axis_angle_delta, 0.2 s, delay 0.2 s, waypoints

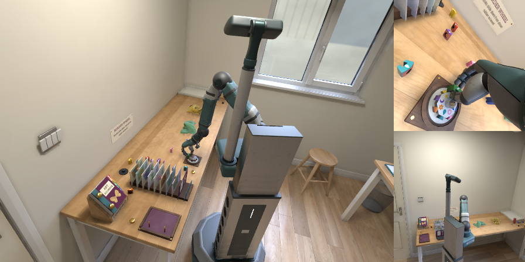R 267 352 42, 1 -15 -99, 43 89 -13, 21, tips 15 29 124, 21 65 125, 4 65 125. Base. Camera -870 455 967, 84 -11 -53, -7 -99 9

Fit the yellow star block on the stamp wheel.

position: 0.0 0.1 0.4; rotation: 0.13 -0.13 -0.98 0.3; gripper: 2.0; thumb: 0.0 0.1 0.0; index: 0.0 0.0 0.0; middle: 0.0 0.0 0.0
base: 0.0 0.0 -0.1
